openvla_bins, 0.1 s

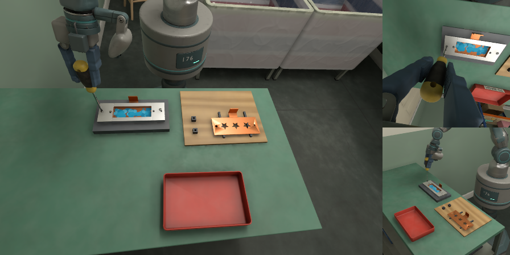R -269 -130 542, -17 71 68, 98 14 10, 29. Base. Camera 604, 11 -52 -85

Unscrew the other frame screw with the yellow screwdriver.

126 127 129 132 110 98 1 128 128 128
